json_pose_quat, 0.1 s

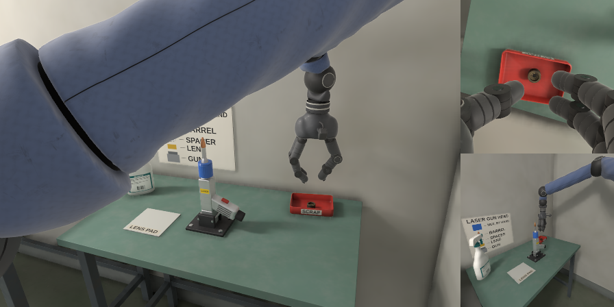R 654 -766 128, 2 3 -100, 20 98 3, 28, tips 0 -26 176, 15 25 179, -15 25 178. Base. Camera -152 -473 525, 93 -7 -36, -10 -99 -6
{"arm": {"position": [0.654, -0.766, 0.128], "rotation": [0.007, 0.101, 0.995, 0.014], "gripper": 0.028, "thumb": [0.000, -0.026, 0.176], "index": [0.015, 0.025, 0.179], "middle": [-0.015, 0.025, 0.178]}, "base": [0.000, 0.000, 0.000]}

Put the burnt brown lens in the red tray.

{"arm": {"position": [0.647, -0.763, 0.146], "rotation": [0.003, 0.101, 0.995, 0.015], "thumb": [0.000, -0.027, 0.176], "index": [0.015, 0.025, 0.178]}}
